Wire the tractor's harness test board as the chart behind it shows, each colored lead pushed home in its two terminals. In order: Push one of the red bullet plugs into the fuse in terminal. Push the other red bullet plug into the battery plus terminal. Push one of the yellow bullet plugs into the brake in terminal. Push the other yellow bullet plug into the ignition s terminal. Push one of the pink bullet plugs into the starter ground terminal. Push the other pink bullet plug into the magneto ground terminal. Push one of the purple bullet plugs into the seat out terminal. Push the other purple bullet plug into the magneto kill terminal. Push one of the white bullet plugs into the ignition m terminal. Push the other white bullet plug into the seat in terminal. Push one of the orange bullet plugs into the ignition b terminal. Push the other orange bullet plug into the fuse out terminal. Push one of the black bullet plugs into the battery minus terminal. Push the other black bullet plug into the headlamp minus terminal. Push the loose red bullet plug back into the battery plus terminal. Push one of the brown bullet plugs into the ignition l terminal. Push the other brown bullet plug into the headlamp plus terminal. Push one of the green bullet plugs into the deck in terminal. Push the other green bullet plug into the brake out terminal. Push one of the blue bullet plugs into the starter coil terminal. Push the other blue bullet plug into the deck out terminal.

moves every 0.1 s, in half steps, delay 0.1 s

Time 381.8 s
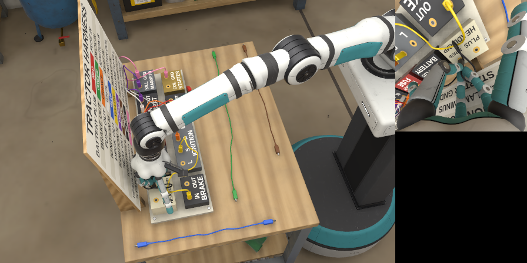C557 R453766385491600498402491481001t500492645i607465634m505506646r494507646l393465634e550691430

R505518504t500507496i494502505m495495496r505495496l506502505
R507518503i494502504r505494496l506502504
Rr505495496l506502504
R507518503i497501502l506502504
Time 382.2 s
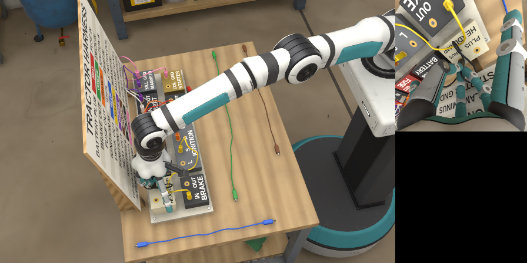C557 R453766385491600498402490481001t500492645i600468640m505506645r494507645l399467639e550691430

Rt500507496i495502503m495494496r505494496l507502504
Rt500508496i495502503r506493496l507502504
Rt500508495i496501502m494493495r506493495
Rt500509495i497501502l505502502
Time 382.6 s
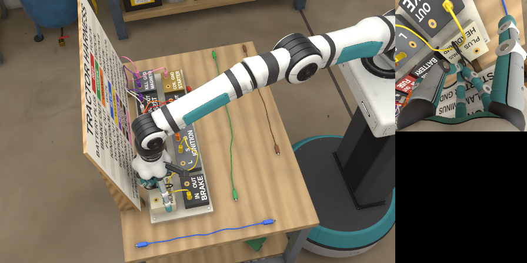C557 R453766385490600498402490481001t500493645i595469643m505506645r494507645l406470643e550691430

Rt500508495i497501501l504501502
Ri497501501
R506514506t500507496i499500500m495494496r506493496
R503510505t500501498i506498497m499499498r502498498l495498497
R503504505t500489501i515495491m506509500r495508500l485495491
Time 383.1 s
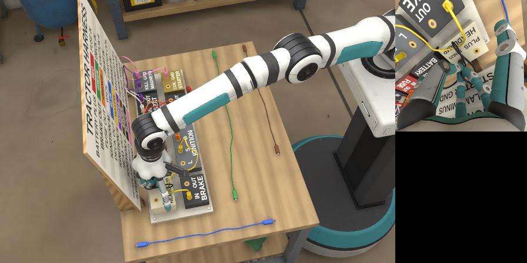C557 R453766385491600498402490481001t500492644i593470644m505506645r494507645l410470645e550691430

R503498505t500481502i516495489m510516501r490514501l482494489
R503492505t500480503i512496491m511517502r489516502l485495489
R502488503t500488502i509497492m509514502r492511502l489497491
R505490504i506498494m505507501r497505501l495499495
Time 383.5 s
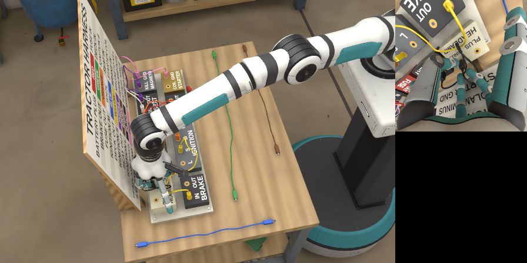C557 R453766385491600498402491481034t500474646i607465634m514520646r485520646l392465634e550691430

Rt500499500m501502500l495499495
R505494504m500499500l498499498
R507496503i501500500l498499498
R507494503i500500501
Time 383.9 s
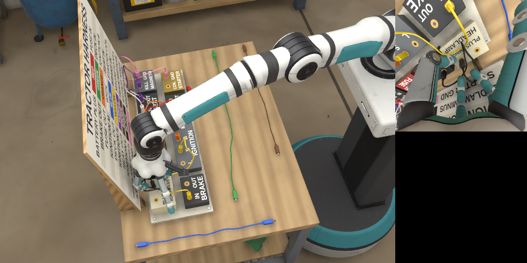C557 R454765385491600498402491481041t500472647i612464629m517523646r484523647l392465634e551689430

R507494503i500500501
R505494504
R505494504
R508496504i501500499
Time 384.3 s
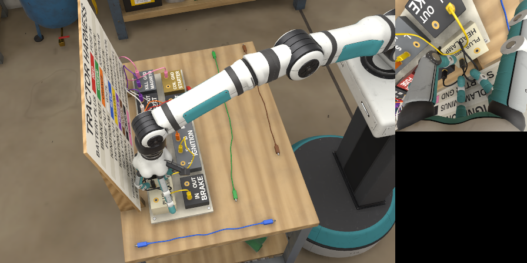C557 R454764385491600498402491481040t500472647i612464630m517523646r484523647l392465634e551687430

hold
hold
Ri502499498
hold
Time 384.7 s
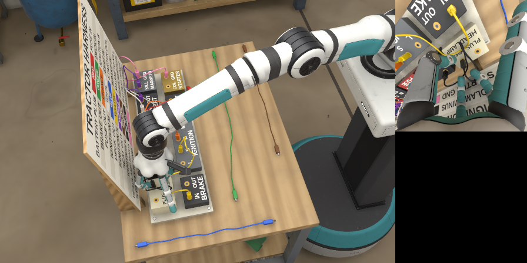C557 R455764385491600498402491481040t500472647i612464630m517523646r484523647l392465634e552686430

R502494503t500498500m501502500r499501500
R503476505499500503500t500495500i500500499m503505500r497504500
R504454509497500507500t500491500m505507500r495507500
R506432520498500508500t500492500m505507500r495507500
R511422534498500508500
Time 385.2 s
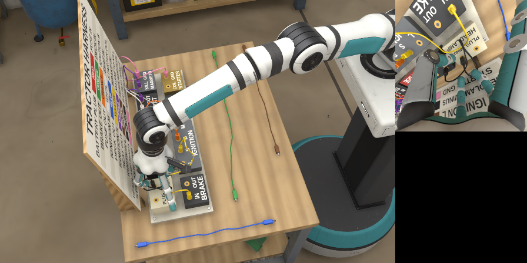C557 R455755387487599498403487481055t500464647i612464629m521528646r480528647l392465634e554676432

R516424556498500508500i500500501
R519432579498500508500
R522448596497500507500i500500501l496499496
R523468602499500506500
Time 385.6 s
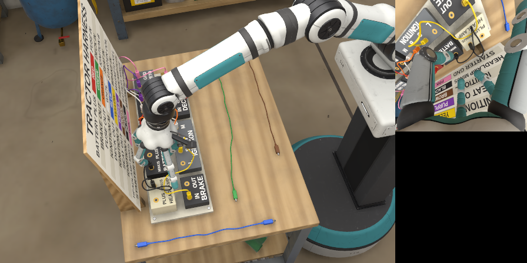C557 R458742400482598496404481481060t500462647i613463629m523531646r478531647l392465634e563655442

R524484607500500507500
R524492607500500507500i501500499
R527500607500500507500
R525506609498500508500
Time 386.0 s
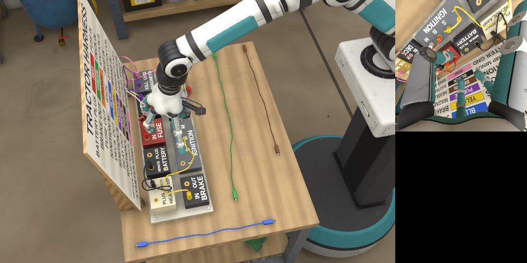C557 R463739423476597495405476481060t500462647i612464630m523531646r478531647l392465634e572643453

R524512607498500508500l496499497
R524516607499500506500i502499498
R523520605499500506500
R520524605498502508500l497499497
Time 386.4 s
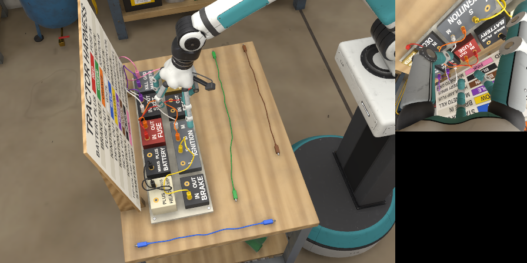C557 R468742446471595494406470481060t500462647i612464630m523531646r478531647l390465632e578637462

R519532603498502508500
R516538603500500507500
R510548597500500507500
R506558590498500508500
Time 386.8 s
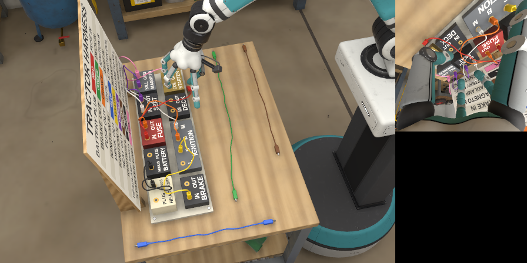C557 R471750469465593493408464482060t500462647i613463629m523531646r478531647l388464630e578637470

R498572576498500508500
R493580561500500507500
R485576539501500509500
R485564520500502510500i499500500
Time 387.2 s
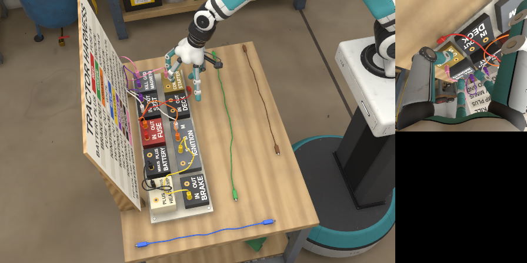C557 R470767484460591492411459482060t500462647i613463629m523531646r478531647l387464629e570644477

R490544507498502508500
R496526501498500508500
R500522500i503499497
R503524501i504499496
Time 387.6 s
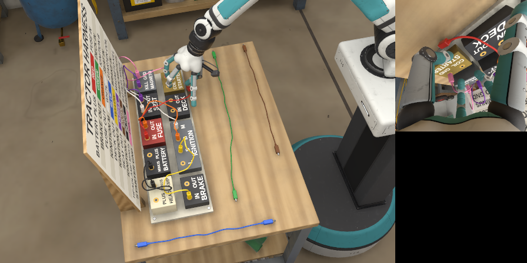C557 R467776485454588491413453483060t500462647i609464633m523531646r478531647l387464629e566648479

R500522500i504499496
R500518500i504499496
R503514501
R506510501i504499496
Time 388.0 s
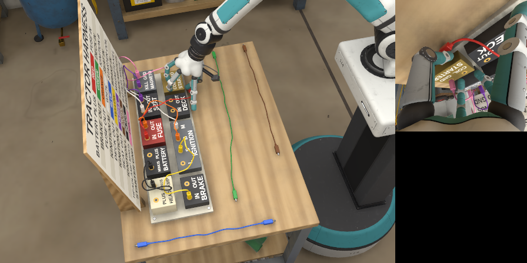C557 R467781485454588491413453483060t500462647i610464632m523531646r478531647l387464629e564651479

R510506500
R514504500
R519502499
R523500502
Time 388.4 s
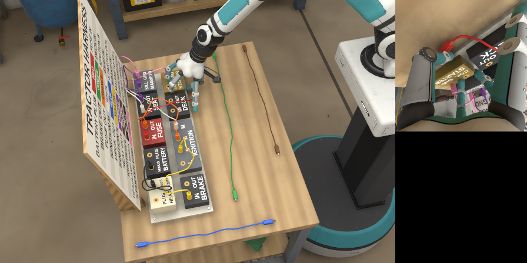C557 R469783485454588491413453483059t500464646i611464631m523531646r478531647l387464629e564650479

R529500500t500497501
R531500499t500496501
R529500500
R524498500t500499500
